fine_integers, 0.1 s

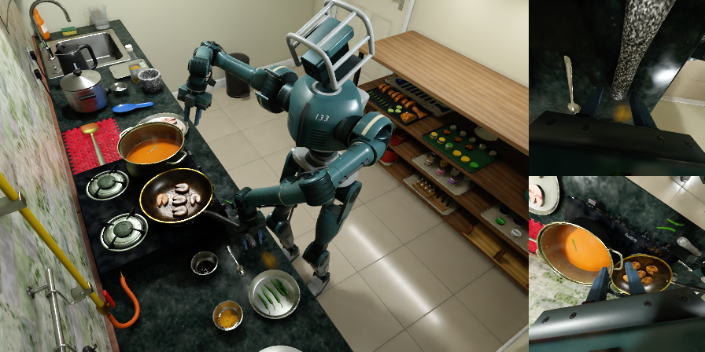R 384 -329 1206, 25 -9 -96, -41 89 -19, 30. L 450 60 885, 9 24 -97, -94 33 -1, 48. Base. Camera 920 595 1992, -49 -49 -72, -71 70 0
38400,-32885,120612,-6389,28306,-2073,2990,44987,5973,88474,-16875,23767,2163,4796,0,0,0

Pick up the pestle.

38421,-32903,120660,-6393,28308,-2081,2990,45057,6225,87686,-16867,23764,2136,4796,2,-14,0
